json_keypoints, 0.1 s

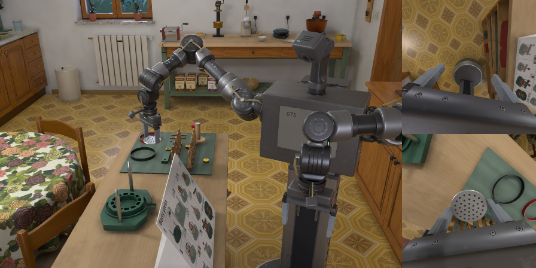R 129 -698 179, 0 0 -100, -36 -93 0, 80. L 538 108 260, 0 0 -100, 0 -100 0, 110. Base. Camera 1411 260 932, -80 -43 -42, -47 88 -2
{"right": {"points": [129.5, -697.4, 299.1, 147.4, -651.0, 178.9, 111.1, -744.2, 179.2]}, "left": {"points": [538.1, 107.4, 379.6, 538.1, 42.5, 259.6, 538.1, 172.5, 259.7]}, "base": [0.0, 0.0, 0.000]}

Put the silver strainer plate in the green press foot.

{"right": {"points": [182.5, -682.8, 307.0, 199.1, -640.6, 187.1, 166.3, -725.0, 187.0]}, "left": {"points": [538.0, 107.6, 379.7, 538.0, 42.6, 259.7, 538.0, 172.6, 259.7]}, "base": [0.1, 0.0, 0.000]}
